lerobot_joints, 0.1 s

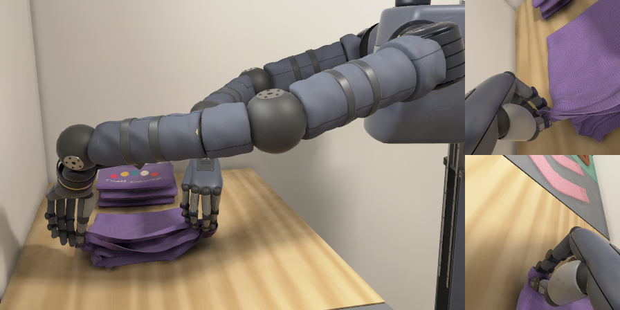R joints 74 -1 -91 75 86 -48 -25, 465 203 851, 7 2 -100, -10 100 1, 0, tips 15 34 123, 20 46 124, 7 47 126, -13 47 122, -28 49 110. L joints 72 35 -75 44 109 -59 -67, 699 277 852, 9 2 -100, -46 89 -2, 0, tips 15 -44 124, 20 -59 126, 3 -46 125, -12 -47 122, -28 -49 109. Torso joints 669. Base. Camera 349 1184 1226, 7 -97 -23, -100 -7 -2
{"right_j1.pos": 73.9, "right_j2.pos": -1.0, "right_j3.pos": -91.2, "right_j4.pos": 74.7, "right_j5.pos": 86.1, "right_j6.pos": -48.4, "right_j7.pos": -25.2, "right_grip.pos": 0, "right_thumb_x.pos": 14.6, "right_thumb_y.pos": 34.5, "right_thumb_z.pos": 123.5, "right_index_x.pos": 20.1, "right_index_y.pos": 46.1, "right_index_z.pos": 124.2, "right_middle_x.pos": 6.9, "right_middle_y.pos": 47.1, "right_middle_z.pos": 125.6, "right_ring_x.pos": -12.5, "right_ring_y.pos": 46.9, "right_ring_z.pos": 121.5, "right_little_x.pos": -28.0, "right_little_y.pos": 48.7, "right_little_z.pos": 109.6, "left_j1.pos": 72.4, "left_j2.pos": 34.7, "left_j3.pos": -75.2, "left_j4.pos": 43.8, "left_j5.pos": 109.3, "left_j6.pos": -59.3, "left_j7.pos": -67.2, "left_grip.pos": 0, "left_thumb_x.pos": 14.8, "left_thumb_y.pos": -44.4, "left_thumb_z.pos": 123.8, "left_index_x.pos": 20.1, "left_index_y.pos": -58.5, "left_index_z.pos": 125.8, "left_middle_x.pos": 2.8, "left_middle_y.pos": -46.2, "left_middle_z.pos": 125.1, "left_ring_x.pos": -12.4, "left_ring_y.pos": -47.3, "left_ring_z.pos": 122.0, "left_little_x.pos": -27.7, "left_little_y.pos": -49.3, "left_little_z.pos": 109.1, "t1.pos": 669.4, "forward.pos": 0.0, "left.pos": 0.0, "turn_left.pos": 0.0}

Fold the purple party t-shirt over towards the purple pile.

{"right_j1.pos": 74.5, "right_j2.pos": -0.8, "right_j3.pos": -90.6, "right_j4.pos": 74.9, "right_j5.pos": 86.6, "right_j6.pos": -49.2, "right_j7.pos": -25.1, "right_grip.pos": 0, "right_thumb_x.pos": 18.6, "right_thumb_y.pos": 65.4, "right_thumb_z.pos": 109.4, "right_index_x.pos": 19.1, "right_index_y.pos": 31.8, "right_index_z.pos": 117.0, "right_middle_x.pos": 4.9, "right_middle_y.pos": 37.5, "right_middle_z.pos": 120.2, "right_ring_x.pos": -12.5, "right_ring_y.pos": 47.7, "right_ring_z.pos": 121.5, "right_little_x.pos": -27.6, "right_little_y.pos": 49.1, "right_little_z.pos": 109.5, "left_j1.pos": 73.1, "left_j2.pos": 34.8, "left_j3.pos": -75.1, "left_j4.pos": 44.3, "left_j5.pos": 109.0, "left_j6.pos": -59.9, "left_j7.pos": -66.1, "left_grip.pos": 0, "left_thumb_x.pos": 19.5, "left_thumb_y.pos": -74.8, "left_thumb_z.pos": 107.6, "left_index_x.pos": 20.0, "left_index_y.pos": -39.5, "left_index_z.pos": 118.4, "left_middle_x.pos": 5.1, "left_middle_y.pos": -38.2, "left_middle_z.pos": 120.7, "left_ring_x.pos": -12.4, "left_ring_y.pos": -47.2, "left_ring_z.pos": 122.0, "left_little_x.pos": -27.5, "left_little_y.pos": -49.5, "left_little_z.pos": 109.1, "t1.pos": 669.4, "forward.pos": 0.1, "left.pos": 0.0, "turn_left.pos": 0.0}
